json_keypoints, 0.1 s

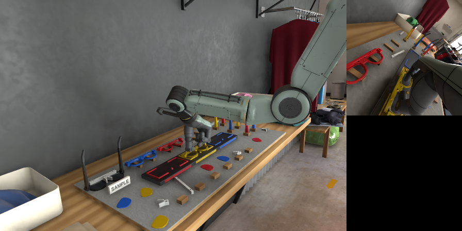R 541 206 37, 0 0 -100, 39 -92 0, 18, tips 22 31 129, 23 82 131, 8 53 78, -14 51 69. Base. Camera -265 715 436, 86 -44 -26, -47 -88 -5
{"arm": {"points": [541.7, 206.4, 157.4, 534.0, 223.7, 37.4, 548.5, 189.1, 37.4], "thumb": [22.3, 30.9, 129.3], "index": [23.3, 81.9, 131.1], "middle": [8.2, 53.2, 78.1], "ring": [-13.7, 51.1, 69.4]}, "base": [0.0, 0.0, 0.000]}

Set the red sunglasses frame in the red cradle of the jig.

{"arm": {"points": [546.8, 208.2, 169.3, 535.5, 226.5, 49.3, 557.3, 189.8, 49.3], "thumb": [22.3, 27.3, 129.3], "index": [22.3, 86.4, 131.0], "middle": [8.2, 52.2, 86.1], "ring": [-13.7, 49.1, 76.4]}, "base": [0.2, 0.0, 0.000]}
